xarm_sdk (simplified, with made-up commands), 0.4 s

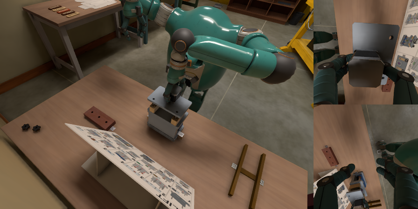R 315 -228 338, 0 1 -100, -97 23 0, 50, tips 0 -34 145, 12 33 147, -12 33 147. L 442 75 225, 0 0 -100, 100 -1 0, 48, tips 0 32 145, 12 -33 146, -12 -33 146. Base. Camera 870 254 682, -57 -33 -75, -56 83 6
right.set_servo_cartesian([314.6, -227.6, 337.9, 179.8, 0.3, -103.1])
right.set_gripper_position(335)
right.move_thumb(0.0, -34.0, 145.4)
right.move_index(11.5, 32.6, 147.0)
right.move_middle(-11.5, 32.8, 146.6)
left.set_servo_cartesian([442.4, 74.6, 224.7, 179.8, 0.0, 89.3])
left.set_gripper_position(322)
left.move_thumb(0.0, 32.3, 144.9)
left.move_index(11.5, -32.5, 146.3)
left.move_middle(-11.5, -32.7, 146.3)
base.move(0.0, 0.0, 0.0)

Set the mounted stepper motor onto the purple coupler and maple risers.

right.set_servo_cartesian([314.4, -227.7, 337.9, 179.8, 0.3, -103.1])
right.set_gripper_position(333)
right.move_thumb(0.0, -34.3, 145.4)
right.move_index(11.5, 32.7, 147.0)
right.move_middle(-11.5, 32.9, 146.5)
left.set_servo_cartesian([441.6, 74.6, 217.2, 179.3, 0.0, 89.3])
left.set_gripper_position(221)
left.move_thumb(0.0, -0.6, 132.1)
left.move_index(11.5, -4.8, 138.3)
left.move_middle(-11.5, -4.9, 138.3)
base.move(0.3, -0.2, 0.0)
